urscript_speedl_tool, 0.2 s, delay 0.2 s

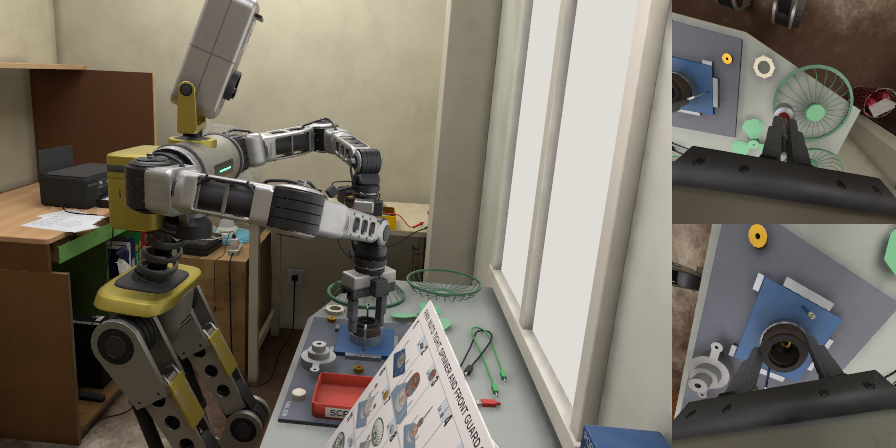R 89 523 1192, 0 100 0, 83 0 56, 61. L 85 414 1433, 0 100 0, 11 0 99, 8. Base. Camera 579, 1 25 97, 100 -4 0

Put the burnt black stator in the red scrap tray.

speedl(in_tool([-0.045, -0.039, -0.162, 0.00, 0.00, 0.00]), a=5) # right
rq_move(136) # right
speedl(in_tool([0.000, 0.000, 0.000, 0.00, 0.00, 0.00]), a=5) # left
rq_move(255) # left
set_base([0.000, 0.000, 0.00])
